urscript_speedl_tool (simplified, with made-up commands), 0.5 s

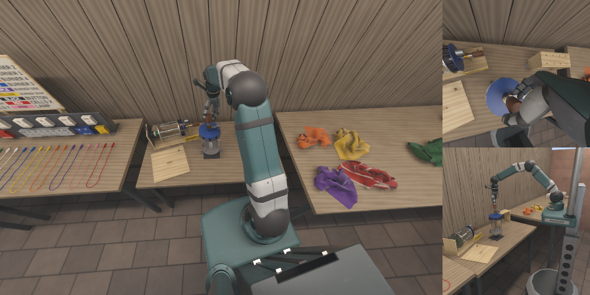R -73 576 619, -39 80 -46, 53 61 59, 49, tips 15 15 124, 21 79 125, 4 79 125. Camera 926, 0 82 58, 100 0 0

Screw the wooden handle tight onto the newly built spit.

speedl(in_tool([0.002, -0.003, 0.002, -0.01, -1.21, -1.61]), a=5)
rq_move(126)
set_thumb([0.000, 0.000, 0.000])
set_index([0.000, 0.000, 0.000])
set_middle([0.000, 0.000, 0.000])
